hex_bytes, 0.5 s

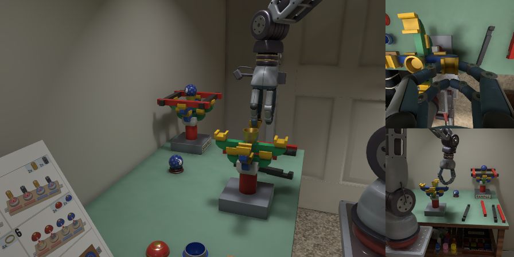R 190 260 838, -5 99 -12, 35 13 93, 26, tips 18 -20 146, 18 22 146, -18 6 141, -18 -6 141. Base. Camera 1263, -1 32 95, 100 2 0

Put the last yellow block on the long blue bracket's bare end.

80380F8878068007F8E8A800800800800800800800800800800800800800800800
